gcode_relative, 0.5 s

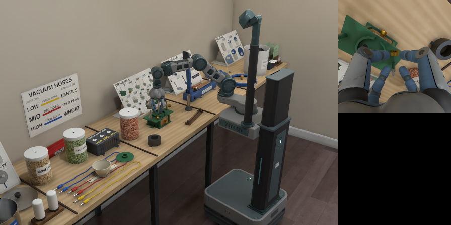R 488 435 154, 0 0 -100, 4 100 0, 38, tips 0 -29 157, 29 0 158, 0 28 158, -28 0 158. Base. Camera -1193 2016 1280, 63 -63 -45, -71 -70 -1

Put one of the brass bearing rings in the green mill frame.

G91 G1 X-0.3 Y1.4 Z-49.6 A0.6 B0.0 C-2.1 S38.5
